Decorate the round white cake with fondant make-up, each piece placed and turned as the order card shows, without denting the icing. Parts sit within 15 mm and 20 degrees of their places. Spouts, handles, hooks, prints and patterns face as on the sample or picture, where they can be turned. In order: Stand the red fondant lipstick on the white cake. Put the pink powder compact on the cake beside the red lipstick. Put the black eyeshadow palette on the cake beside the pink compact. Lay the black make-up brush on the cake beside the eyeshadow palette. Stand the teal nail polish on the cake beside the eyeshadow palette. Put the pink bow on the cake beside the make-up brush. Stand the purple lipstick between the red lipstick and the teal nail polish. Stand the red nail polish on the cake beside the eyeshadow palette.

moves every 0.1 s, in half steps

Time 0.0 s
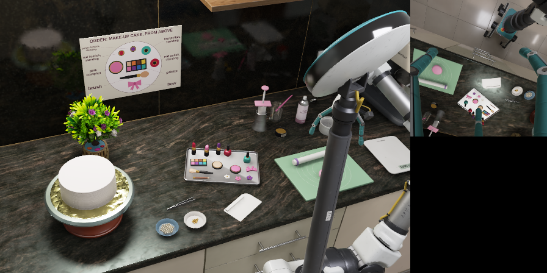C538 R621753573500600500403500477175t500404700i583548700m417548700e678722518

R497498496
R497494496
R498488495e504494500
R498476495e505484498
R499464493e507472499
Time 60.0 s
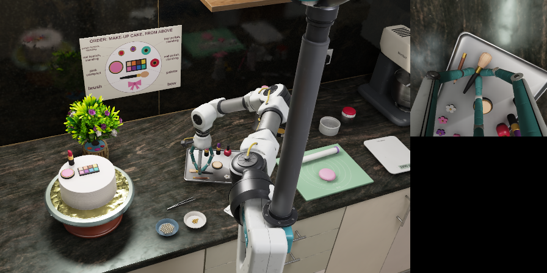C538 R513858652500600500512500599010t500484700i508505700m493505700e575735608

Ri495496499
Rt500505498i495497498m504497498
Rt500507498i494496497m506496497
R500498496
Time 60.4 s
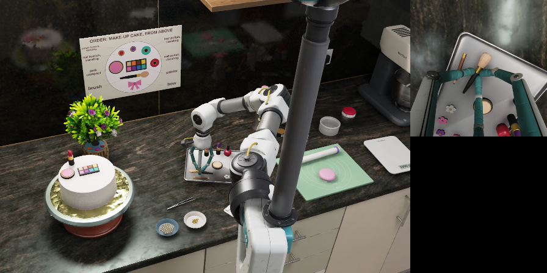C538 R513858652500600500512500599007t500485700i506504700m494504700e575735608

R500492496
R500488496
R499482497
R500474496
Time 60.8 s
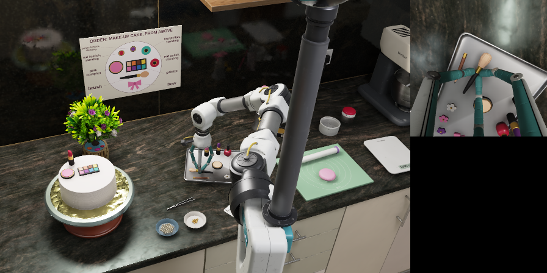C538 R513856652500600500512500599007t500485700i506504700m494504700e575735608

R500468496
R500464496
R502466496
R499476497e503506499
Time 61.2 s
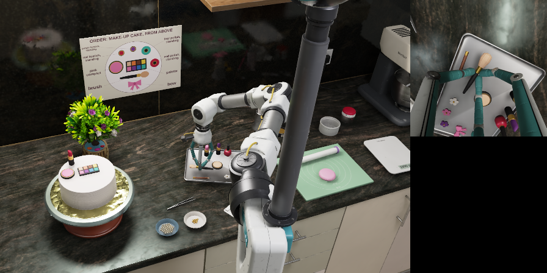C538 R513851652500600500512500599007t500485700i506504700m494504700e577733607

hold
hold
hold
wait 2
R495494493500508500500
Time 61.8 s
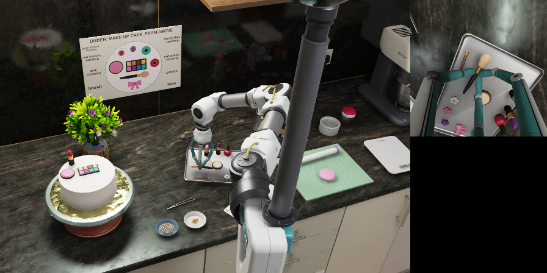C538 R513850652500600500512500599007t500485700i506504700m494504700e578733607

R490490490500518500500
R480484482500530500500
R476480478500538500500
R468472471500544500500
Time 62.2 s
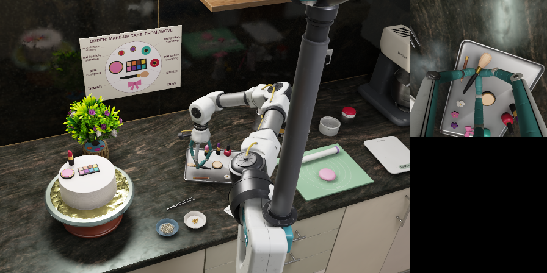C538 R510848650500600500527500596007t500485700i506504700m494504700e577732607

R462466466500546500500
R455458462500548500500
R448452458500548500500e481496506
R442444452500548500500e478496506
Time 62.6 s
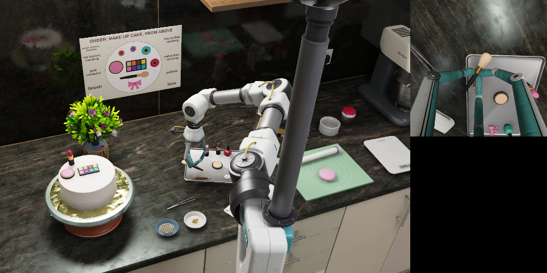C538 R503842644500600500553500585007t500485700i506504700m494504700e575729607

R437438448500548500500e478498506
R436432447500548500500e473496508
R434430446498548499500e470498509
R435428449498548499500e467500510
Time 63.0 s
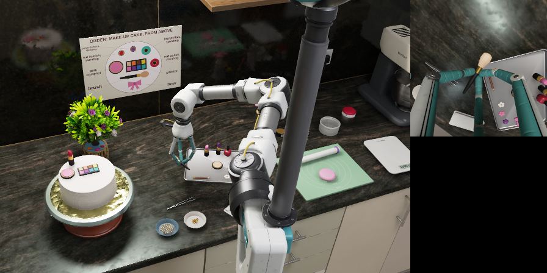C538 R491831636500600500575500566007t500485700i506504700m494504700e572728608

R436428447500548500500e465504510
R434428446500546500500
R434428446500546500500
R434430446500548500500
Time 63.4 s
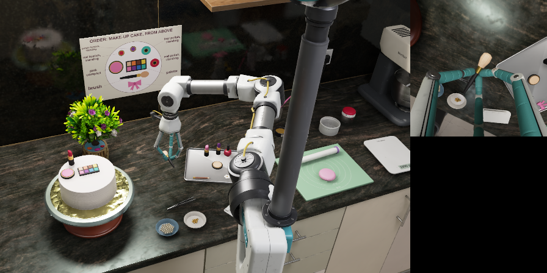C538 R480818627500600500591500542007t500485700i506504700m494504700e566728610

R434432446500548500500
R434432446500548500500
R432434445500548500500
R431436442500548500500
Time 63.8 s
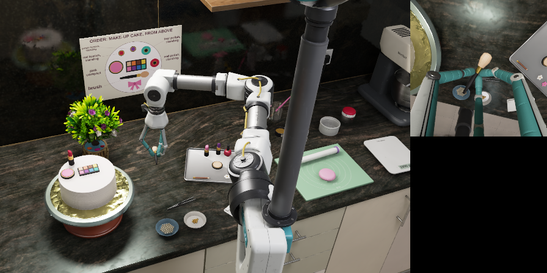C538 R468807618500600500599500513007t500485700i506504700m494504700e557730612

R429438441500548500500
R428442440500548500500
R426446439500548500500
R424452438500546500500
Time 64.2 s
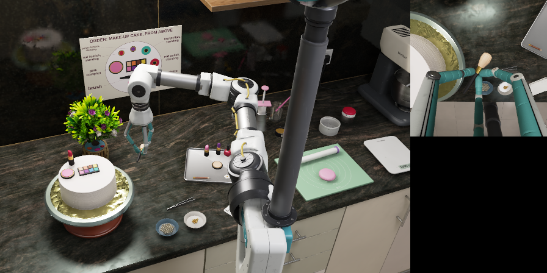C538 R454797608500600500599500484007t500485700i506504700m494504700e543734613

R423458436500546500500
R422466435500548500500
R420472434500548500500
R418482433500548500500e401520481
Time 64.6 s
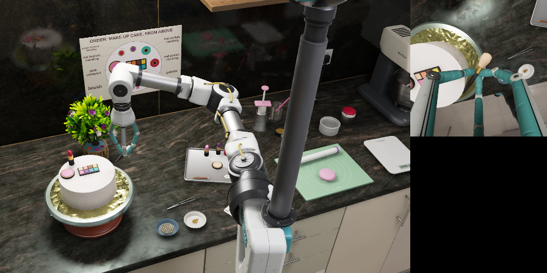C538 R440790597500600500590500456007t500485700i506504700m494504700e525739611

R419490431500548500500e402514474
R421500432502548501500
R425508437502548501500
R433514443502546501500
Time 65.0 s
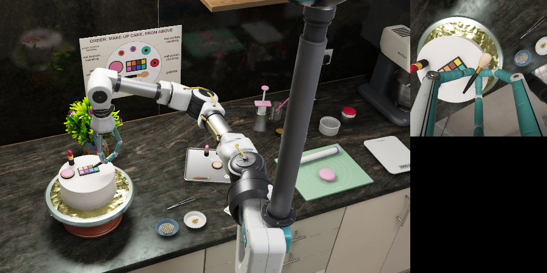C538 R425790586500600500573500432007t500485700i506504700m494504700e508742606

R443518451499546502500
R456518460499548502500
R466516470499546502500
R477512476502540501500
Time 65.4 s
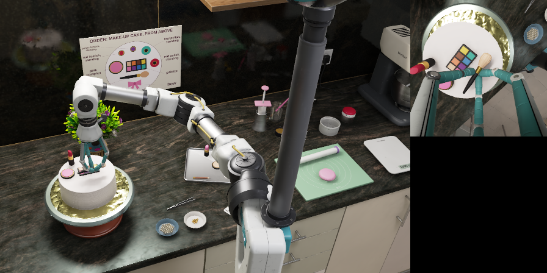C538 R416794578500600500551500414007t500485700i506504700m494504700e499744602

R484508484502530501500
R492504489500518500500
hold
hold
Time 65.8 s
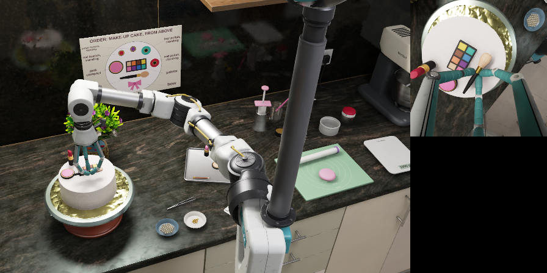C538 R413795576500600500538500408007t500485700i506504700m494504700e496745601

hold
hold
hold
R505496498
hold
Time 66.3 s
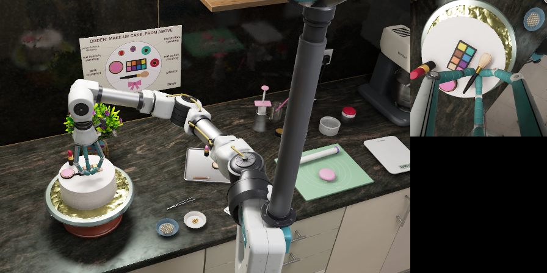C538 R413795577500600500538500408007t500485700i506504700m494504700e497745601

hold
R504496497
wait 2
R500504496500498500500
R499512493
R499522493
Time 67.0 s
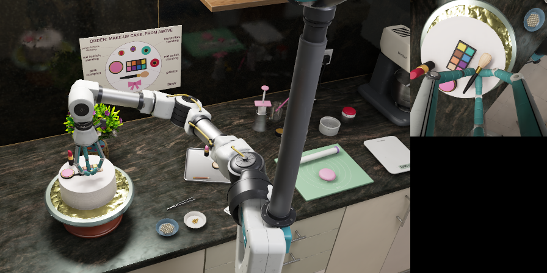C538 R413796576500600500539500408007t500485700i506504700m494504700e497745601

R501524494502498501500
R503522495
R504516497
R502508496
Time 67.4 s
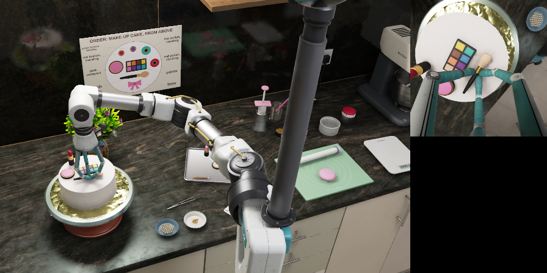C538 R413800576500600500540500408007t500485700i506504700m494504700e497746601

R502502496
hold
hold
hold
Rm505497498
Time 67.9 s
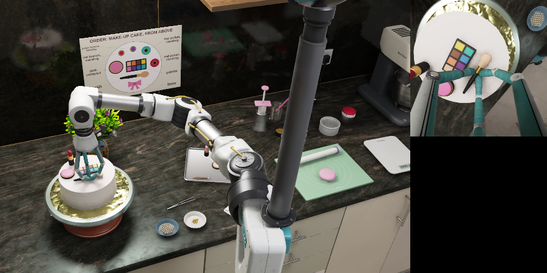C538 R413801576500600500540500408007t500485700i506504700m494504700e497746601

Rt500504499i498498499m502499499
Rt500500499i504502499m496502499
Rt500498500i508504500m492504500
Rt500498500m492504500
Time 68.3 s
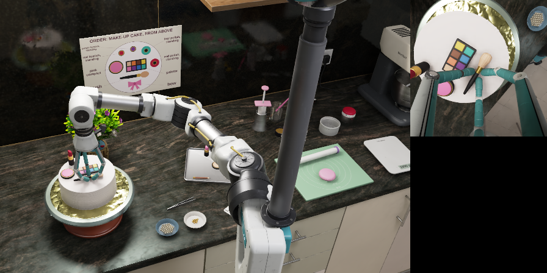C538 R413801576500600500540500408013t500484699i510506699m491506699e497746601

Ri506502501m494503501
R504494497i502501500m498501500
R504484497
R504472500
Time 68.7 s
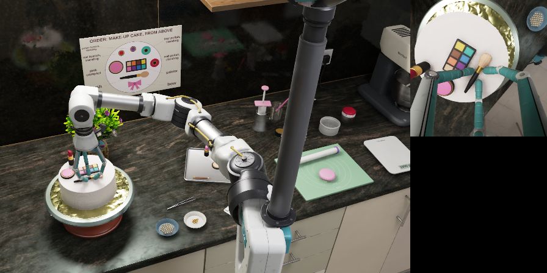C538 R413800576500600500540500408021t500483700i515509699m486509699e497746601

R517458507500502500500
R535452519500504500500
R566458538500506500500
R589472553500508500500
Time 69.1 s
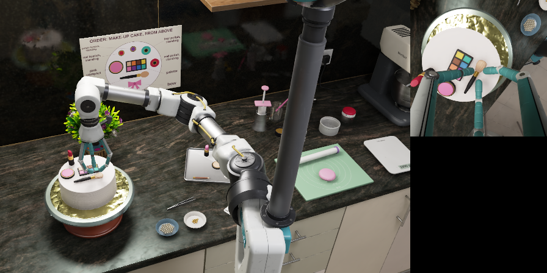C538 R418794579500600500538500408021t500483700i515509699m485509699e501744603

R608490565500510500500
R613502568498512499500
R615510569498514499500
R614514567498516499500
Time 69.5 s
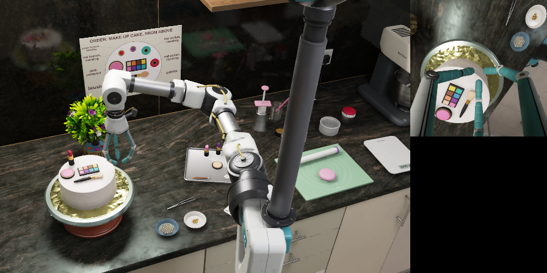C538 R439794593499600500531500405021t500483700i515509699m485509699e522740611

R612520566500518500500
R612522566501518498500
R611524567501518498500e624462502
R611526567500518500500e617464493
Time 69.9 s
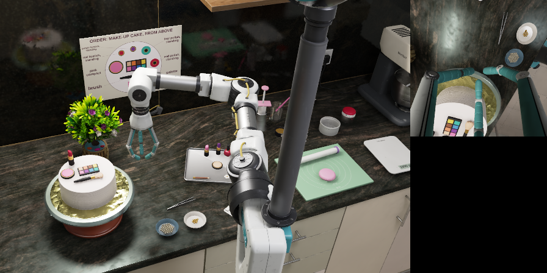C538 R459798605500600500520500402021t500483700i515509699m485509699e545733613

R611528567500518500500e619468487
R613530568500518500500
R611530567500518500500
R610530566500520500500
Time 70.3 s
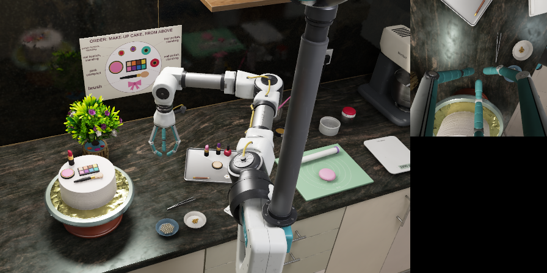C538 R476804616499600500510500401021t500483700i515509699m485509699e566726610

R610532566500520500500e589480471
R610534566500518500500e580488470
R610536566500518500500e574492469
R610536566501518498500e564494471
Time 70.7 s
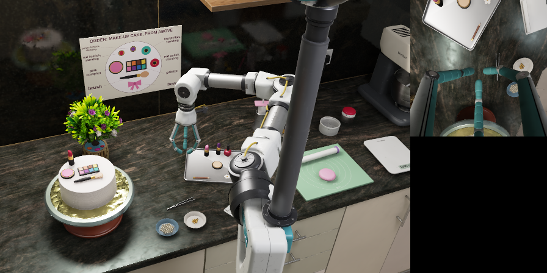C538 R498811630499600500497500400021t500483700i515509699m485509699e582723604

R608536565501518498500e558500472
R606536564500518500500e550504475
R605538566500518500500e544512478
R607540567500518500500e538514480
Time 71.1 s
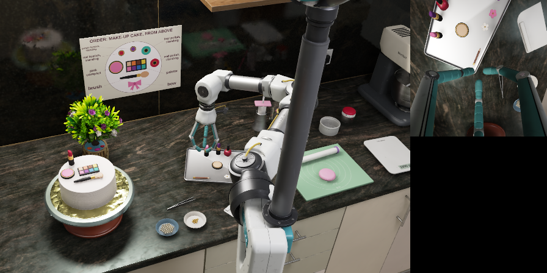C538 R517818642499600500486499401021t500483700i515509699m485509699e593723599

R607540567501518498500e532516483
R605540566501518498500e528522486
R604542563501518498500
R604544563502518501500
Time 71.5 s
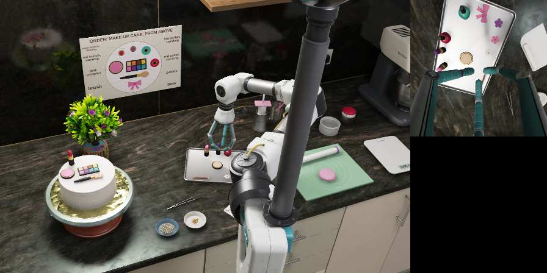C538 R536826654500600499475499403021t500483700i515509699m485509699e599726595

R604546563502518501500
R603546563503518499500e506542501
R595544560501518498500
R587542554501516498500
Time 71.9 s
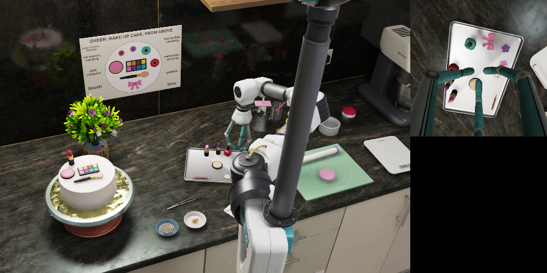C538 R554834665499600499465499406021t500483700i515509699m485509699e602731593

R571538545501512498500
R559532534501510498500
R539522524503508499500
R526514514503506499500
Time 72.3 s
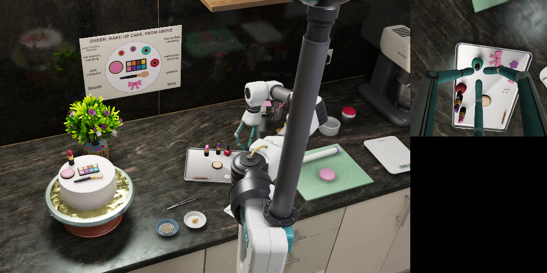C538 R565840672500600500459500409021t500483700i515509699m485509699e602736594

R512506507
R504502500
hold
hold
hold
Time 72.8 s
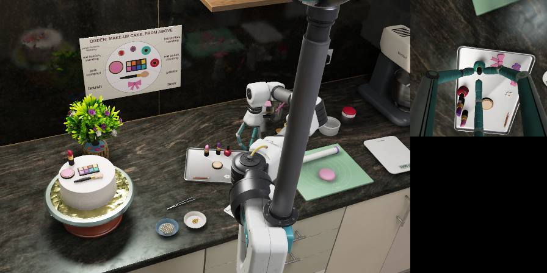C538 R566841673500600500458500409021t500483700i515509699m485509699e602737594

hold
hold
R496496495
R493496496
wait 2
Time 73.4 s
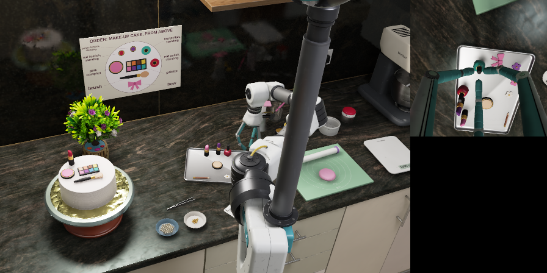C538 R565841673500600500458500409021t500483700i515509699m485509699e601737594

R497498496
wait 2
R498508495t500498500i501501500m499500500
R498518495500502500500
R498530495
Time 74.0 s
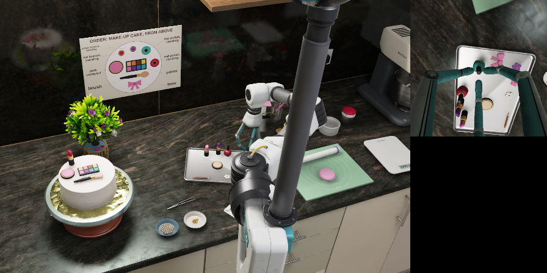C538 R565843672500600500458500409023t500482700i516509699m485509699e601737594

R497534496e484540512
R497532496
R497524496
hold
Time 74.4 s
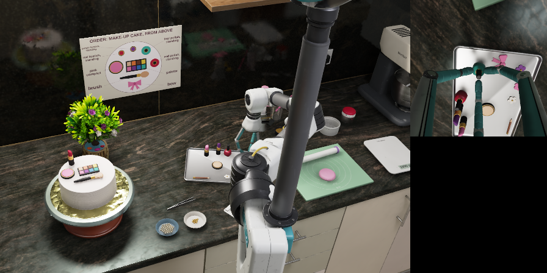C538 R565849672500600500457500409024t500481700i516510700m485509699e601742595

hold
R497498496
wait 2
Rt500506500i496497500m504498500
hold
